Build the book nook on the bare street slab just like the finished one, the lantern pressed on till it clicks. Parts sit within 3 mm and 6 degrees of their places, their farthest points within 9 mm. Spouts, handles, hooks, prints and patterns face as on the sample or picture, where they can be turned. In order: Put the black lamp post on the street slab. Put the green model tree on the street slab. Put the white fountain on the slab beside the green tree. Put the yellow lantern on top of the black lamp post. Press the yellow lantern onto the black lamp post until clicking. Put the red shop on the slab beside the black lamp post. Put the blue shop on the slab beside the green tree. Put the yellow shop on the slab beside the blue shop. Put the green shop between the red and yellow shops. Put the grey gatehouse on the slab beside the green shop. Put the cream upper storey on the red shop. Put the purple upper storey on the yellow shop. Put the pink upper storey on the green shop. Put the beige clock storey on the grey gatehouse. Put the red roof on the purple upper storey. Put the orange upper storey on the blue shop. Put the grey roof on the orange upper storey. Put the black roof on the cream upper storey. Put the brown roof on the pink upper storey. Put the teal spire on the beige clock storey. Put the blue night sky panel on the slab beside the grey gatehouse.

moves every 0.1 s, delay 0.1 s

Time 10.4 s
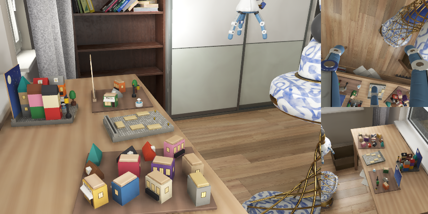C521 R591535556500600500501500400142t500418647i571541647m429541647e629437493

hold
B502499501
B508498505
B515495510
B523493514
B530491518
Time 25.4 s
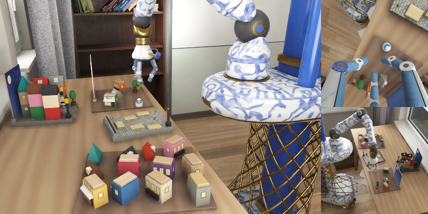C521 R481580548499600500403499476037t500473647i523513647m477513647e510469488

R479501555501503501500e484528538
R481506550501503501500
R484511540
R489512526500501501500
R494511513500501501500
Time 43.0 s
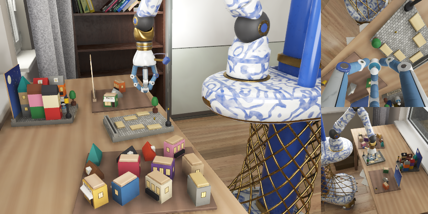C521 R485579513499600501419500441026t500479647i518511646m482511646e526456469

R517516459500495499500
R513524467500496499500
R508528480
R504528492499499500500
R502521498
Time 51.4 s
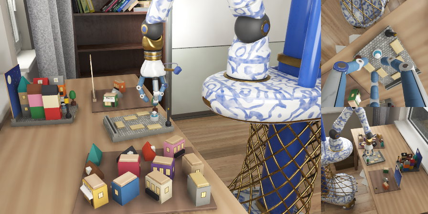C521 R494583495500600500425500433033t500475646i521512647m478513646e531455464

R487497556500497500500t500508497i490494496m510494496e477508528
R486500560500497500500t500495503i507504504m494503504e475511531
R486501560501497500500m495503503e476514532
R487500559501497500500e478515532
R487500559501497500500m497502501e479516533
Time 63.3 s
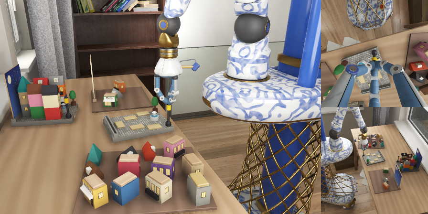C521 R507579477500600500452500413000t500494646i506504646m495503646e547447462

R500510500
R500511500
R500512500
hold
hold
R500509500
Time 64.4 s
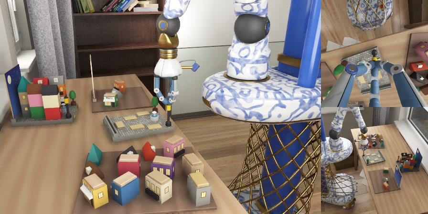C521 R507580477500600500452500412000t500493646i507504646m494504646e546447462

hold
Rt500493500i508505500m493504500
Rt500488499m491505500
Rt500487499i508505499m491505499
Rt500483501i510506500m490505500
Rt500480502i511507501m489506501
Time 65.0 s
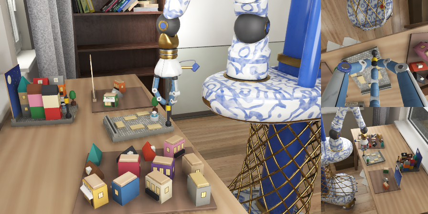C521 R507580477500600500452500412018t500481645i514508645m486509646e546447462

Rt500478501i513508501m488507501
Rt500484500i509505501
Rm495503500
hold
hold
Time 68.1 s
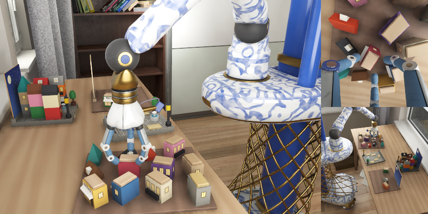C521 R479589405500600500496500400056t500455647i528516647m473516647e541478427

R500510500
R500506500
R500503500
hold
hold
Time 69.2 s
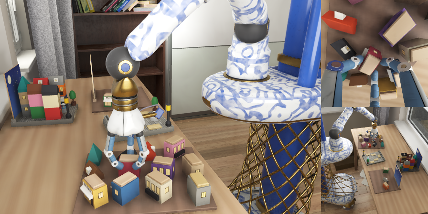C521 R479593405500600500496500400037t500463647i518511647m482511647e539480427

Rt500509499i494494499m506495498
Rt500510498i493493498m506494497
Rt500512497i494493497m505493496
Rt500513495i495492495m504492495
Rt500514494i497492495m502491495
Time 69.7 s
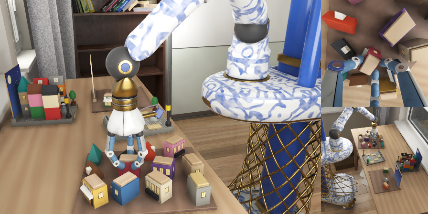C521 R479593405500600500496500400032t500465647i515510647m485510647e539480427

hold
hold
R500494501
R500488501
R501477502
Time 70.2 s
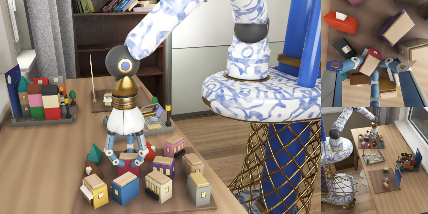C521 R479592405500600500496500400032t500465646i515510646m485510645e540480427

R501468506500499500500e510481508
R504472517500497500500e510478511
R507481529500495500500e507477515
R510491541500492499500
R512497550501491499500
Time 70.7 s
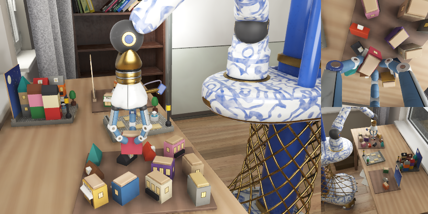C521 R481580414499600499502499400032t500465646i515510646m485510645e544469433

R513499555501490500500
R513500554500490500500
R513500554500490500500e497481526
R514500555501490499500
R514500555501490499500
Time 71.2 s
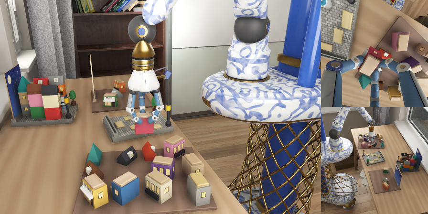C521 R489580443499600499521499402032t500465646i515510645m485510645e543457447

R513502554501491500500
R511509547501492500500
R509515537501493500500
R505515524501496500500
R503510512501498500500
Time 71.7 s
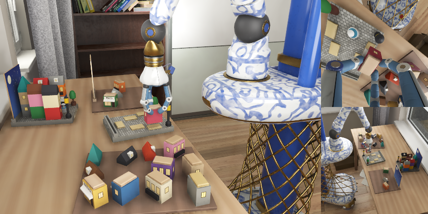C521 R495584468500600500535500406031t500465646i515510645m485510645e538451462

R501505504
R500501501
hold
hold
R500502499501499499500
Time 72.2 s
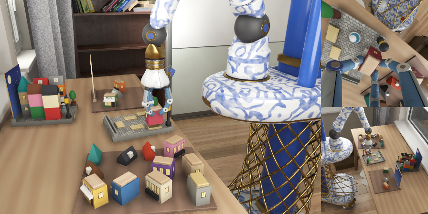C521 R496586470500600500536500407031t500465646i515510645m485510645e535452463

R499505500e497506492
R499506500501499499500e496506493
R500506500501499500500
R500506500
R500505500
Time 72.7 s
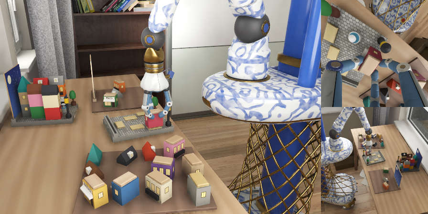C521 R495589470501600502538501407031t500465646i515510645m485510645e533455461

R500505500
R500505500
R500505500
R500505500
hold
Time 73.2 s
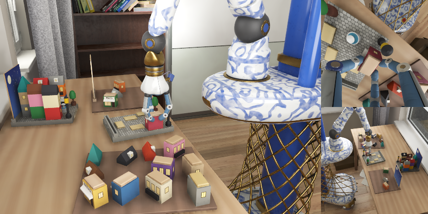C521 R496591470501600502538502407031t500465646i515510645m485510644e531456461

Rt500502501i502499502m498500503
R500503500t500503502i504499503m498499503
Rt500505502i505498503m499497503
Rt500493501i511504501m490504501
Rt500483499i509504498m491504498
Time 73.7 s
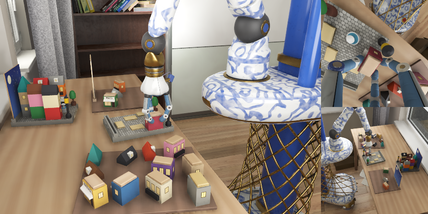C521 R495592470500600502538502407036t500464648i519512648m483511648e531456461

Rt500481497i508505498m491504498
Rt500484496i506505498m492505498
Rt500501499i503502500m496503500
Rt500508501i501500500
Rt500510502m501500501
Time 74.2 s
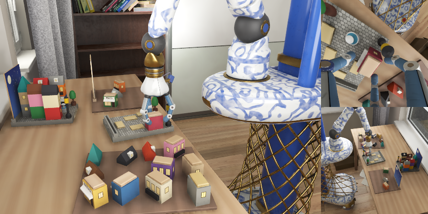C521 R496592470501600502538502407064t500447645i529517646m472517646e530457461

Rt500506501
Ri499499500
Rm500499500
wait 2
R500493500
R500486499
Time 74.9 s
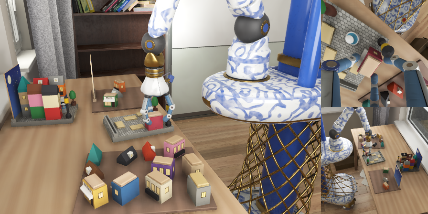C521 R496592470501600502538502407057t500455647i528516646m472516647e530457461

R500481497500499500500
R498479492
R496486478500497500500
R494495463500495500500
R492500452500493500500e507510474
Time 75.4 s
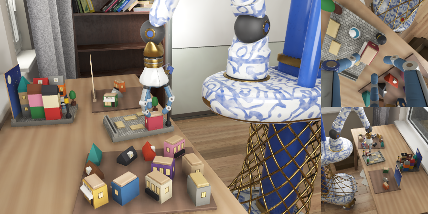C521 R495584467500600502539502408057t500455647i528516646m472516647e538452459

R491500444500492500500e507512471
R491500440499491500500e506514473
R491500440499492500500
R491500441499492500500
R491500441499491500500
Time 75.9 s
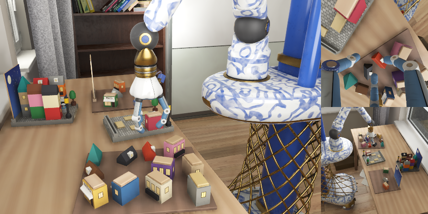C521 R490584436501600502553502415057t500455647i528516646m472516647e541459445

R491500441498491500500e501520477
R490500441498492500500
R490500440498492501500
R490501442499492501500
R492503448499493500500
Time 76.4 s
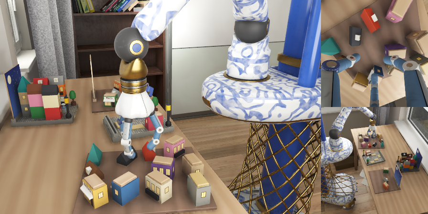C521 R484583403500600501566501425057t500455647i528516646m472516647e541471432

R493507457498494500500
R495510472498496500500
R497510486
R499506496499499501500
hold
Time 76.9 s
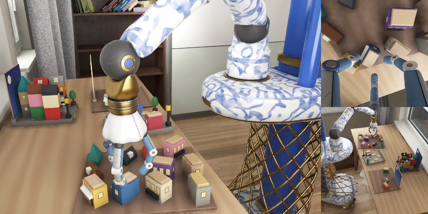C521 R481587383501600501573500431057t500455647i528516646m472516647e538485425

R500499500
R499499500
R499500500
R499503501
R499506501e500505497
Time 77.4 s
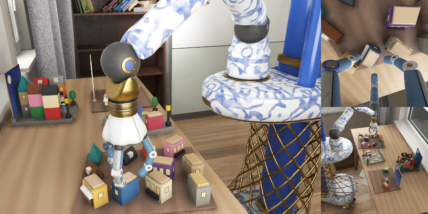C521 R481588383500600500573500432057t500455647i528516646m472516647e538485425

R500509500e500507496
R500511500e498507497
R500510500e498506498
R500507500e499504499
Re499502500
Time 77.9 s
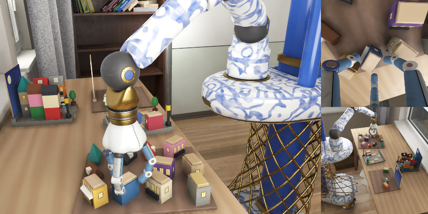C521 R481593383500600500573500432057t500455647i528516646m472516647e537488424

hold
hold
hold
Rt500511500i490494501m511494500
hold
Rt500509500i491495500
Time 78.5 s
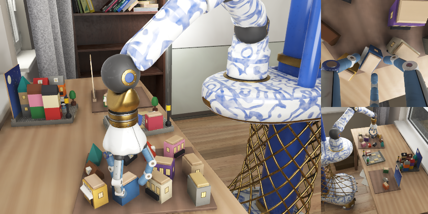C521 R481593383500600500573500432052t500457647i526515647m474515647e537488424

Rt500504500m505497500
Rt500506499i494496498m506496499
Rt500508498i492494497m507494498
Rt500510497i491493497m507493497
Rt500511497i493492497m506492497
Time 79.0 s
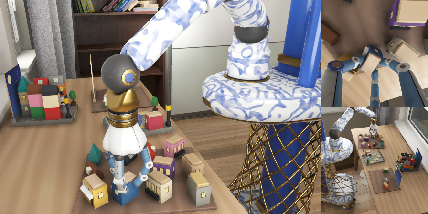C521 R481593383500600500573500432034t500464647i516511647m484511647e537488424

Rt500513496i495492497m504492496
Rt500514495i498491497m503491496
hold
hold
R500494501
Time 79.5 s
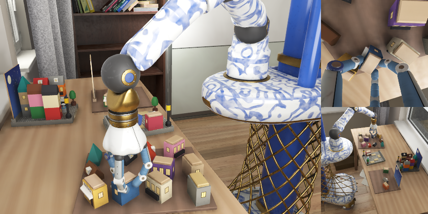C521 R481593383500600500573500432031t500464647i514510647m485510646e537488424

R500486502500501499500
R500473508500506500500
R500462515500513500500
R500460526500522500500e514468512
R500467535501530500500e515470512
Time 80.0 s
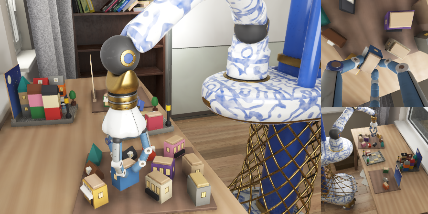C521 R481583387500600500566500425030t500464646i514510646m486510646e539480427

R500479541501534499500e512475512
R500491543500535499500e508482510
R499498544501536500500
R500500543501536500500
R500500543501536500500
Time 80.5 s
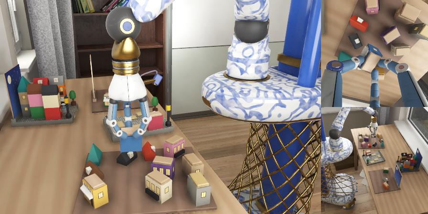C521 R481573408500600499510499401029t500465646i514509646m486509646e545467433

R500499543501536499500
R501500543501536499500e503494505
R501500543501535500500e503495504
R500500543501535500500e501496505
R500499543501536500500e498497505
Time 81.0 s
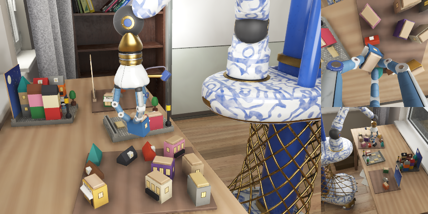C521 R481573431500600500445500417029t500465646i514509646m486509646e547462438

R500499543501536500500e497498504
R500500542501536500500e495499504
R500500542501535500500e493500504
R501500542500535500500e492501503
R501500542500535500500e491503503
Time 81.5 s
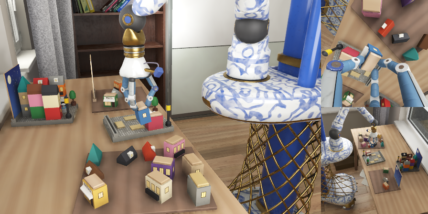C521 R482573455500600500404500470029t500465646i514509646m486509646e545461441

R500500542501535499500e489504503
R500500542501535499500e487505503
R500500542501536500500e485506504
R500500541501536500500e484507504
R500501541501535500500e481509505
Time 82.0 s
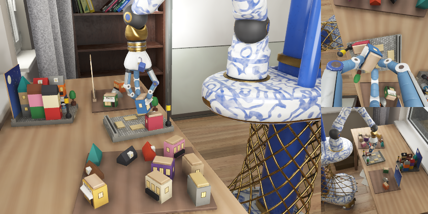C521 R482573478501600500407501537029t500465646i514509646m486509646e538463443

R500508542501535500500e476513506
R500516542500535500500e471518508
R499523537500531500500e469521510
R500527531501526500500e471522510
R500522520501517501500e480516507
